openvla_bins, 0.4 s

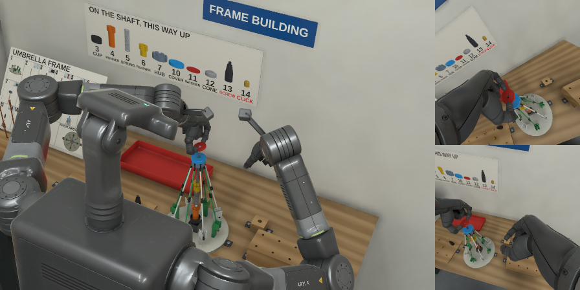R 83 41 1415, -48 52 70, 52 -48 71, 5, tips 15 32 124, 16 61 125, 6 43 74, -10 41 66, -22 40 59. L -49 9 1552, 8 85 53, -44 50 -74, 18, tips 17 -23 107, 17 -68 107, 6 -45 65, -10 -42 58, -22 -41 53. Base. Camera 1247, 6 -80 -59

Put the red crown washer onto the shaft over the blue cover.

128 128 128 128 128 128 13 128 128 128 128 128 128 128 128 128 128 128 128 128 128 128 127 128 129 128 128 128 41 128 128 128 128 128 128 128 128 128 128 128 128 128 128 128 128 128 128
